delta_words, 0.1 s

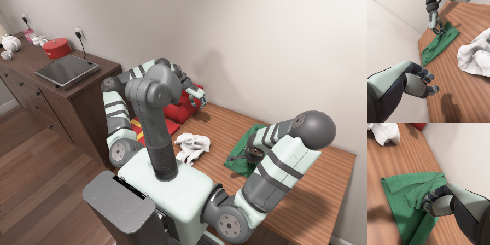R 185 830 626, 0 100 0, 26 0 97, 0, tips 14 40 101, 19 48 106, 4 46 105, -10 40 103. L -11 713 884, 4 100 9, -93 0 36, 18, tips 13 -24 105, 18 -54 106, 3 -55 106, -11 -54 102. Base. Camera 863, -8 67 73, 99 11 0

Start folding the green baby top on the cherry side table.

R left 2 down 1 near 1t503520489i497480491m500491496r500500500 L right 0 tipaway 0t500501500i500500500m500500500r500500500 B500500500
